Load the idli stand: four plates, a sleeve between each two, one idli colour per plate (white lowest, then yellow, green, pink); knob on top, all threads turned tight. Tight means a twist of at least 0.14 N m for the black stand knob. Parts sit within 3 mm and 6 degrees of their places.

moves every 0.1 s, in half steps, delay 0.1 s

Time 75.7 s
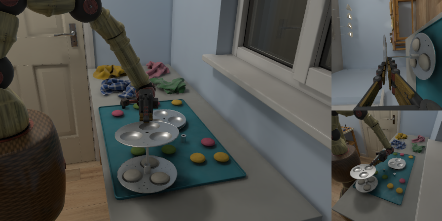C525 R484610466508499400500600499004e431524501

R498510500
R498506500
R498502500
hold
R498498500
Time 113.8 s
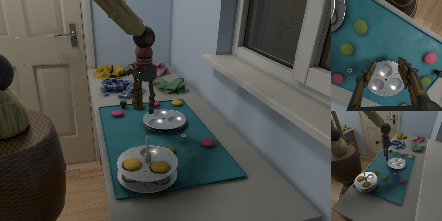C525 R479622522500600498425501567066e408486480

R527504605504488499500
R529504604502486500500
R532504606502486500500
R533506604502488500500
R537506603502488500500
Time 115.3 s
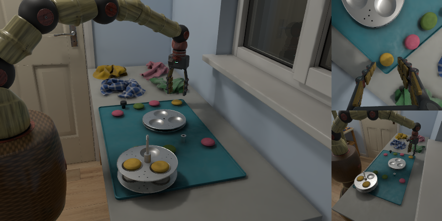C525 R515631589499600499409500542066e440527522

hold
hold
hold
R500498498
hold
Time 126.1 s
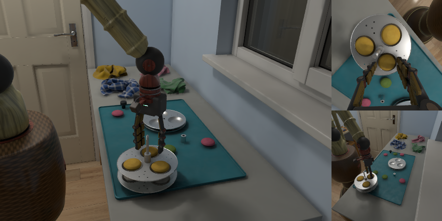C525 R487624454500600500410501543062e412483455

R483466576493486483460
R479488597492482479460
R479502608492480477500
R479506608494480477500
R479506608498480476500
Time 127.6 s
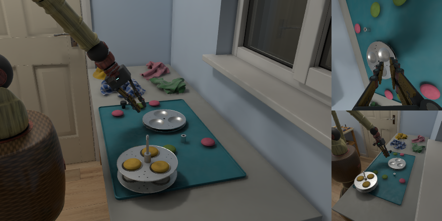C525 R473626532559581503419559495018e383496473

R499526514e514512522
R500514498e508508511
Re505502503
hold
hold
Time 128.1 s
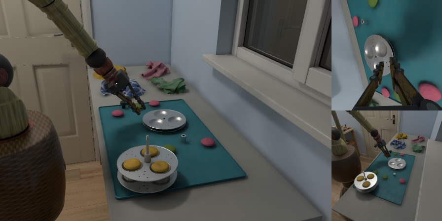C525 R472630536561579505421561493018e385499477

hold
hold
R501498496
hold
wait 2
R499518496e510510512
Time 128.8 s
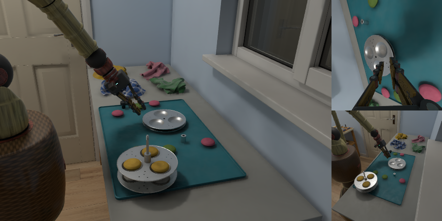C525 R472631536561579505421561493018e385499477

R497540496e520516523
R497548496e525520528
R500538498e521518525
R499528496e516514519
R495520495e511510514
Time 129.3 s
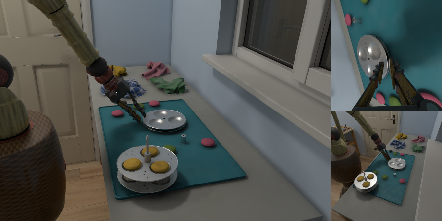C525 R472641536561579505421561493018e389503482

R485508497
R473502495
R469496496
R471496495502500498500
R487498496502500487500
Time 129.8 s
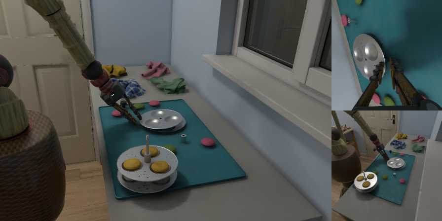C525 R467642535562579505422562493018e388504482

R506500497502500475500
R514498497502500469500
R514496501504500469500
R510496500502500479500
hold
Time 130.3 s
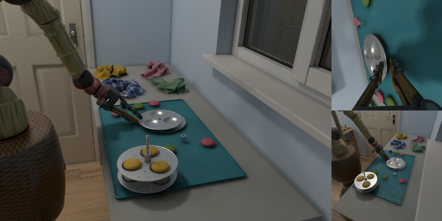C525 R469643535578563507437578495018e386509484

hold
hold
hold
hold
R508498497501500486500
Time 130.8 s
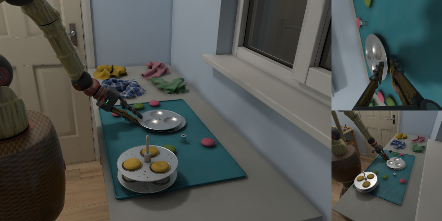C525 R469642535579562506439579495018e386510485

R513498494503500471500
R511500496504498465500e523538559
R506498499504498465500e519544562
R502496498504500465500e517548562
R499494496504500465482
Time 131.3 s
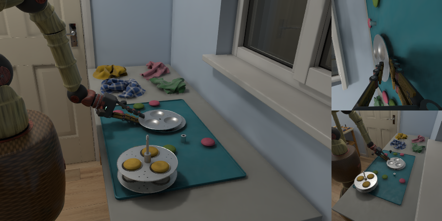C525 R471643535591540508461592496018e390516495

R500488498502500469500e512548545
R499484496503500473500e514538544
R502482498502500479500e513528536
R500482498501500484500e509522527
R500472498501500484500
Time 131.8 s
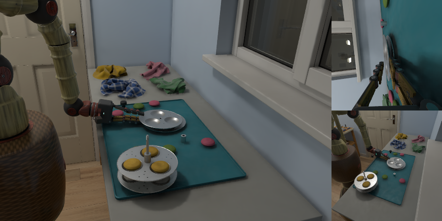C525 R472640535598516509484599498018e393527506

R499464496503500481500
R497458496503500481500
R495450495501500482500
R497438486500504488500
R499432472501512496500
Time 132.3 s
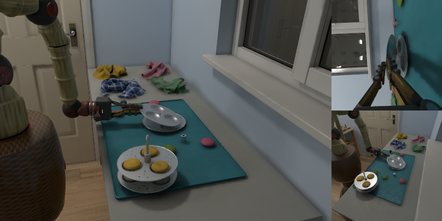C525 R471630534600501509499600499005e392528508

R502436447502522498500
R502452422500532498500
R502462412500536498500
R502464412500538498500
R502466410502538498500
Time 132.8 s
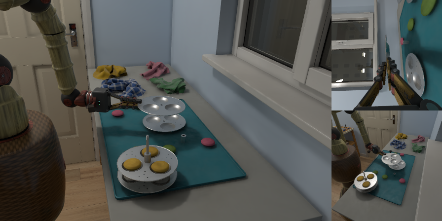C525 R471617517599501485499600499002e390517502

R500468411502538498500
R500468411500536500500
R500468411500536500500
R500468409500538498500
R500468411500538498500
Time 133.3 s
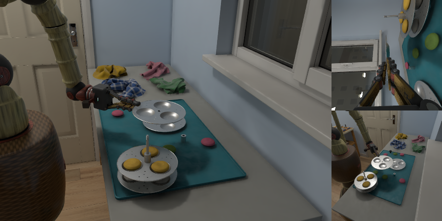C525 R472609495589501454499600500002e392510497

R500468413500538498500
R500468411500538498500
R498470413500536500500
R499472417500534500500
R499482427500530498500
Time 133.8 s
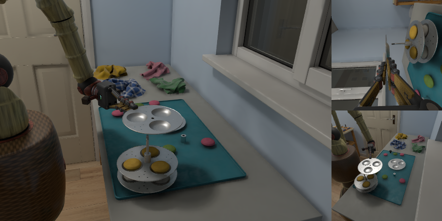C525 R472601472569501428499600501002e397506491

R499496441498524498500
R500508465498514500500
R499512486500506500500
R497508494
R497502496
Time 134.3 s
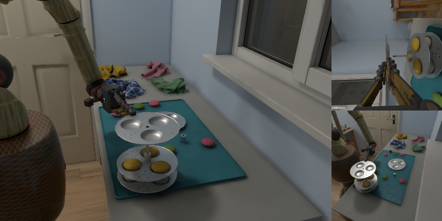C525 R472602462557500418500600500002e402506489

hold
hold
R501502494
R501508492
R499510494
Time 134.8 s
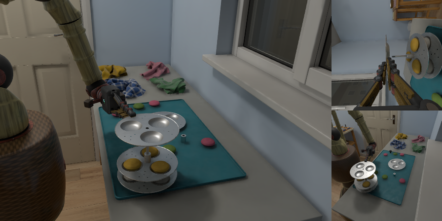C525 R472603462557500418500600500002e402507489

R497508496
R498506498
R499506496
R501504496
R503504493
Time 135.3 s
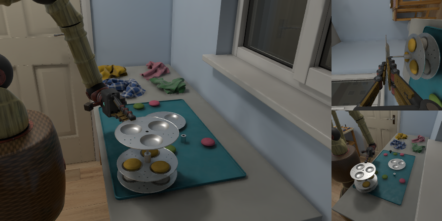C525 R472606461557500418500600500002e404509491

R501500496
R498498498
hold
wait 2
R500500498
R498506500
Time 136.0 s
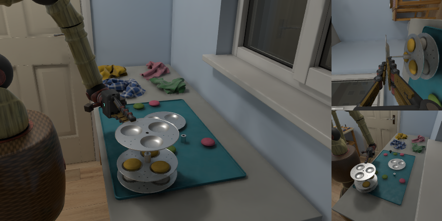C525 R472606461557500418500600500002e404510491

R498510500
R498512498
R498512498
R498510498
R500504498
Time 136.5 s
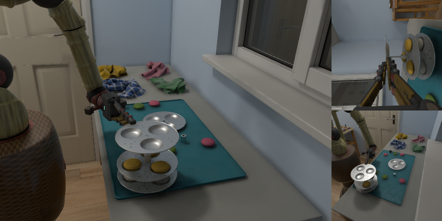C525 R472610461557500418500600500002e405512492

R499502496500500500500
hold
hold
hold
R500504498
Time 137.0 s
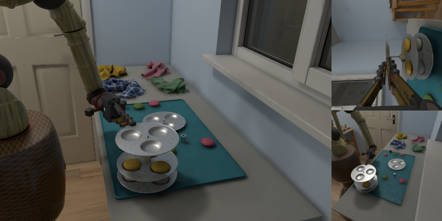C525 R472611461557500418500600500002e406513493

R500510498
R499522496
R499532496
R500534498
R500530498
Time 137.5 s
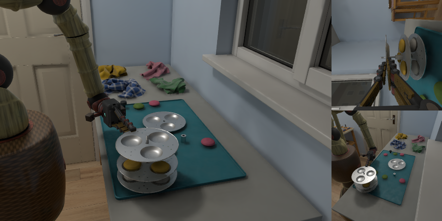C525 R472617461557500418500600500002e408517495

R497520496
R497512496500500500510
R500506498
R500502498
hold
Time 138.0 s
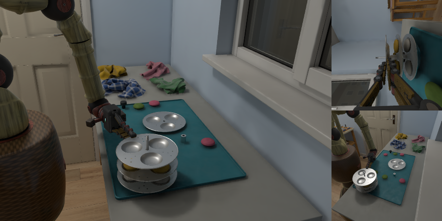C525 R472621461557500418500600500003e410522497

Re517494513
Re515494514
hold
R500498498
hold
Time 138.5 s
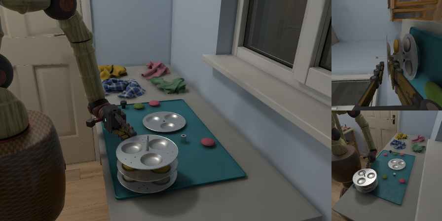C525 R472621461557500418500600500016e411522498

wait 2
R493498505
R485494517
R474482535
R470472548504500501500
R490472547514500508500
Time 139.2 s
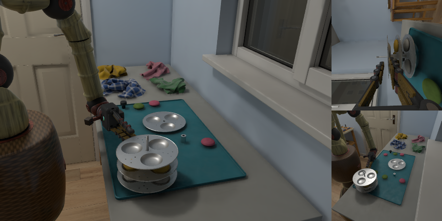C525 R469620465557500418500600499016e409521500

R515478538523502516520
R536488528528504519500
R543498523530504521500
R545504522530502521500
R540504521532502521500
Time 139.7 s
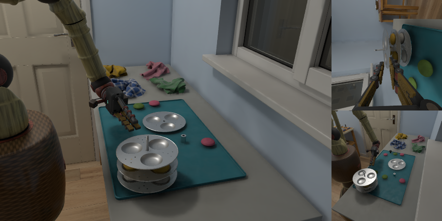C525 R473617475554523419487597519016e404508496

R540504521532502519500
R540504521532502519500
R542504521532502519500
R542502521532502521500
R542502519530502521500
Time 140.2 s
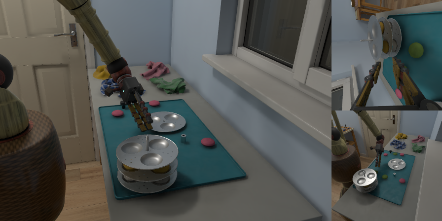C525 R484619482545554429471584546036e405498489

R542502521530502519500
R540504521532502519500
R540504521532502519500
R540502521532502519500
R542502521532502517500
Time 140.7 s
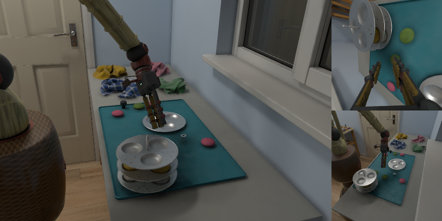C525 R496621488532579447459562567036e411493484

R540502521532502517500
R540502521532502519500
R542502521534502518500
R542504521533502516500
R540504521532502517500
